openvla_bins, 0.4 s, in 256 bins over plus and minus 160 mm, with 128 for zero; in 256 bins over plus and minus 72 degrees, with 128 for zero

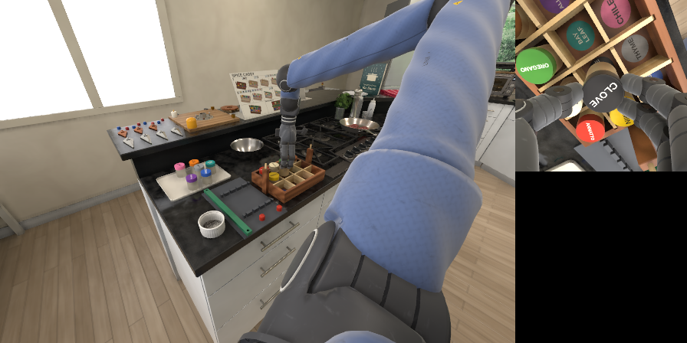R 122 -45 902, -2 86 51, 7 51 -86, 38, tips 0 -30 176, 15 31 178, -15 30 178. Base. Head -59 31. Camera 543, 0 -85 -52

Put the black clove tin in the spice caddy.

128 152 142 128 128 128 38 128 128 128 128 128 128 128 128 128 128 128 128 128 128
